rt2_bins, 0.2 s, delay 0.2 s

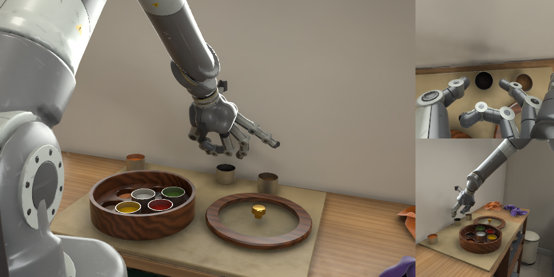R 809 -142 104, 49 -20 -85, -31 -95 5, 60, tips 0 -43 176, 30 126 155, 0 40 178, -30 -25 119. Base. Camera -248 -234 498, 94 12 -33, 14 -99 3

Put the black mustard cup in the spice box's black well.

0 129 128 128 128 128 129 155 128 128 128 128 128 128 128 128 128 128 128 128 128 128 128
